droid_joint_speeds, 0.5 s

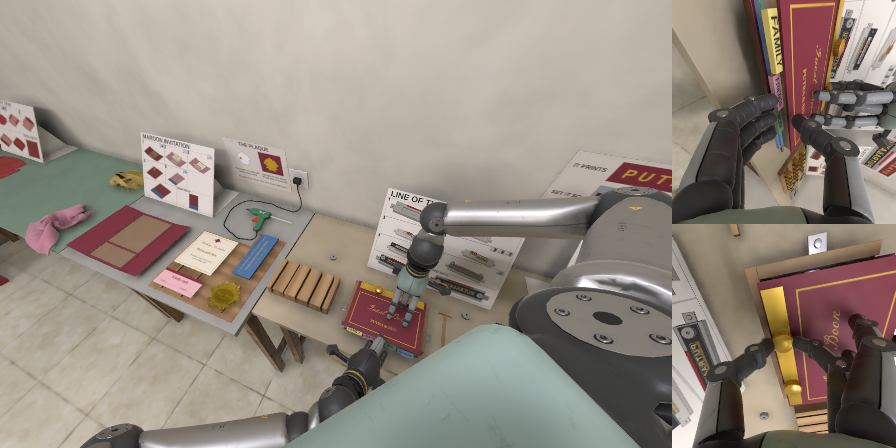R joints 58 78 -86 121 -69 -17 3, 336 -374 77, -3 3 -100, -60 80 4, 18, tips 0 -20 144, 23 78 145, 0 17 146, -23 78 145. L joints 34 12 -113 108 28 -48 -147, 257 -231 67, 37 -72 -58, 26 -52 81, 16, tips 0 18 144, 23 -16 147, 0 -16 147, -23 -16 146. Torso joints 828. Base. Head -26 46. Camera 125 -38 755, 62 -30 -72, -44 -90 0

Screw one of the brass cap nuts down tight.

[0.00, 0.00, 0.00, -0.01, 0.00, 0.02, -0.01, 0.82, 0.000, -0.056, 0.024, 0.000, 0.000, 0.000, 0.000, 0.080, 0.043, 0.000, 0.000, 0.000, 0.00, 0.00, 0.00, 0.00, 0.00, 0.00, 0.00, 0.87, 0.000, 0.000, 0.000, 0.000, -0.001, -0.003, 0.000, 0.000, 0.000, 0.000, 0.000, 0.000, 0.000, 0.000, 0.000, 0.000, 0.00, 0.00]
